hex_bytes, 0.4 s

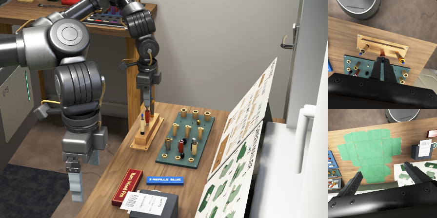R -150 639 836, 0 100 0, 14 0 99, 110. L -50 888 1592, 1 100 0, 26 0 97, 9. Base. Camera 1022, 0 50 87, 100 -1 0

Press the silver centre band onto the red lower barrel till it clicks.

8008008008008008000008007FE8AB800800800FF3800800800
